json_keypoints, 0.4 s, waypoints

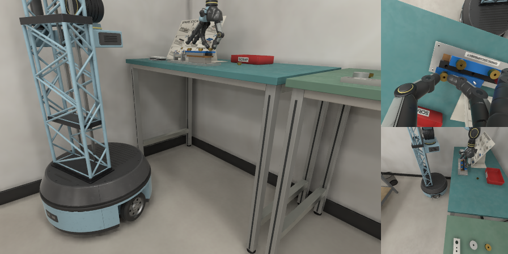R 380 -534 952, 1 0 -100, 11 99 0, 14, tips 0 -22 176, 30 125 157, 0 16 176, -30 126 156. Base. Camera -735 -1065 951, 81 47 -35, 50 -86 1
{"arm": {"points": [379.2, -534.0, 1072.5, 378.2, -551.3, 952.5, 381.9, -517.0, 952.5], "thumb": [0.0, -22.0, 175.6], "index": [30.3, 124.7, 157.0], "middle": [0.0, 15.8, 176.3], "ring": [-30.3, 126.0, 155.7]}, "base": [0.0, 0.0, 0.000]}

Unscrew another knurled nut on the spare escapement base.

{"arm": {"points": [378.2, -536.3, 1071.1, 382.7, -553.2, 951.1, 375.3, -519.3, 951.1], "thumb": [0.0, -19.0, 175.7], "index": [30.3, 126.5, 155.2], "middle": [0.0, 19.8, 180.4], "ring": [-30.3, 125.4, 156.2]}, "base": [0.0, -0.1, 0.000]}
